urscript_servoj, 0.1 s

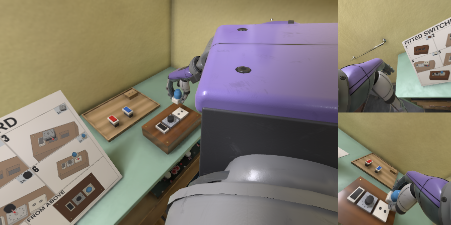R joints 113 138 -101 127 70 -38 22, 232 -537 128, 2 -2 -100, 91 -42 3, 24, tips 15 27 124, 23 66 126, 6 66 125, -10 43 56. L joints 87 55 -33 141 63 -110 62, 420 193 265, 0 0 -100, -100 0 0, 96, tips 15 12 123, 21 -106 124, 4 -106 125, -13 -107 122. Torso joints 397. Base. Head -73 44. Camera 121 -78 502, 22 -69 -69, -95 -30 0
servoj([1.9727, 2.4104, -1.7673, 2.2135, 1.2170, -0.6709, 0.3925]) # right
rq_move(192) # right
set_thumb([0.015, 0.027, 0.124]) # right
set_index([0.023, 0.066, 0.126]) # right
set_middle([0.006, 0.066, 0.125]) # right
set_ring([-0.010, 0.043, 0.056]) # right
servoj([1.5215, 0.9570, -0.5706, 2.4565, 1.1059, -1.9276, 1.0877]) # left
rq_move(0) # left
set_thumb([0.015, 0.012, 0.123]) # left
set_index([0.021, -0.106, 0.124]) # left
set_middle([0.004, -0.106, 0.125]) # left
set_ring([-0.013, -0.107, 0.122]) # left
set_torso([0.397])
set_base([0.000, 0.000, 0.0000])
set_head([-1.2695, 0.7611])

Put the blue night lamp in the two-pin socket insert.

servoj([1.9840, 2.4439, -1.8395, 2.2237, 1.1788, -0.6265, 0.3814]) # right
rq_move(231) # right
set_thumb([0.019, 0.063, 0.108]) # right
set_index([0.021, 0.046, 0.119]) # right
set_middle([0.005, 0.048, 0.117]) # right
servoj([1.5237, 0.9550, -0.5711, 2.4558, 1.1057, -1.9292, 1.0881]) # left
set_base([0.000, 0.000, -0.0001])
set_head([-1.2672, 0.7606])
